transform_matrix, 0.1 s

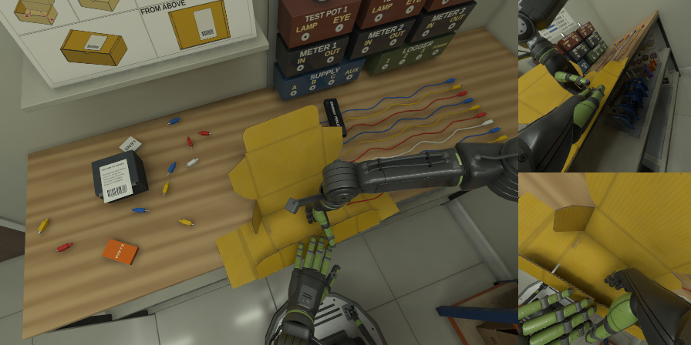R 406 -30 850, -63 -2 -78, 77 3 -63, 93, tips 15 -7 125, 21 101 125, 4 101 126, -13 101 121, -28 100 105. L 305 37 804, 21 -19 -96, -71 64 -29, 30, tips 55 -104 74, 27 -143 97, 4 -154 102, -16 -147 94, -40 -122 86. Base. Camera 309 168 1539, 41 -13 -90, -34 -94 -1
right matrix: -0.037 0.775 -0.631 0.406 0.999 0.031 -0.020 -0.030 0.005 -0.631 -0.775 0.850; gripper: 0.093; thumb: 0.015 -0.007 0.125; index: 0.021 0.101 0.125; middle: 0.004 0.101 0.126; ring: -0.013 0.101 0.121; little: -0.028 0.100 0.105
left matrix: -0.669 -0.712 0.213 0.305 -0.743 0.641 -0.193 0.037 0.002 -0.287 -0.958 0.804; gripper: 0.030; thumb: 0.055 -0.104 0.074; index: 0.027 -0.143 0.097; middle: 0.004 -0.154 0.102; ring: -0.016 -0.147 0.094; little: -0.040 -0.122 0.086
base: 0.000 0.000 0.000

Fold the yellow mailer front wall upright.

right matrix: -0.038 0.747 -0.663 0.401 0.999 0.022 -0.032 -0.033 -0.010 -0.664 -0.748 0.839; gripper: 0.096; index: 0.022 0.107 0.124; middle: 0.003 0.110 0.125; little: -0.028 0.101 0.104
left matrix: -0.664 -0.718 0.207 0.311 -0.747 0.637 -0.190 0.042 0.005 -0.281 -0.960 0.797; ring: -0.021 -0.148 0.092; little: -0.041 -0.124 0.084
